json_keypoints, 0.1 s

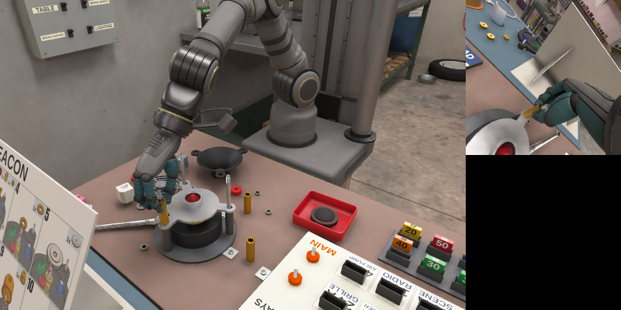R 595 70 118, 0 -1 -100, 100 -1 0, 7, tips 13 28 104, 20 48 105, 6 48 105. Base. Camera 852 441 470, -65 -55 -52, -64 77 -2
{"arm": {"points": [594.8, 70.6, 237.6, 581.2, 69.8, 117.6, 608.7, 69.5, 117.7], "thumb": [13.4, 27.9, 104.0], "index": [20.0, 48.3, 105.5], "middle": [5.7, 47.7, 104.9]}, "base": [0.0, 0.0, 0.000]}

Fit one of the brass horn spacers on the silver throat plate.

{"arm": {"points": [595.2, 69.9, 234.2, 585.3, 69.1, 114.2, 605.3, 68.9, 114.2], "thumb": [14.0, 37.5, 101.0], "index": [19.1, 43.4, 103.8], "middle": [5.3, 42.7, 102.6]}, "base": [0.1, -0.1, 0.000]}
